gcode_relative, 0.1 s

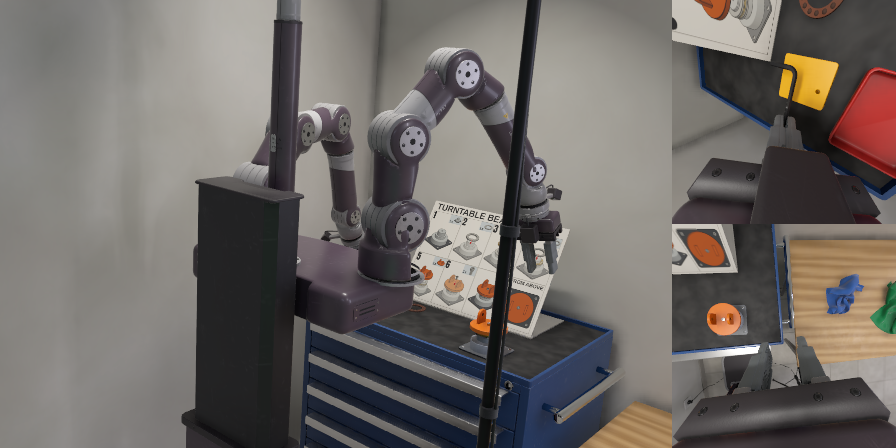R 406 -335 261, 31 -13 -94, 9 -98 16, 36. L 541 255 63, 48 3 -88, -87 -7 -48, 4. Base. Camera -1048 -1006 701, 73 64 -24, 67 -74 6

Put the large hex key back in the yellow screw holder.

T2 G91 G1 X-0.1 Y-0.5 Z-7.6 A0.0 B0.0 C0.0 S0.0
